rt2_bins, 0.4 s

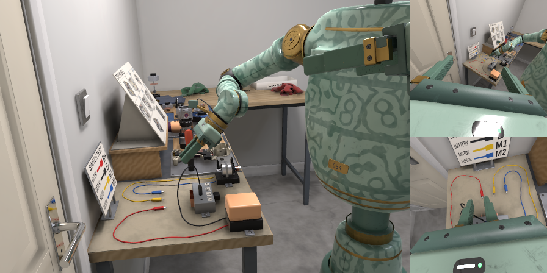R 414 -319 163, 68 -22 -70, -32 -95 -1, 24. L 444 245 473, 21 -95 -22, -97 -18 -13, 110. Base. Camera 801 548 533, -44 -84 -31, -88 48 -5

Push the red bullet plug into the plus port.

0 169 112 110 148 185 130 200 128 128 128 128 128 128 0 128 128 128
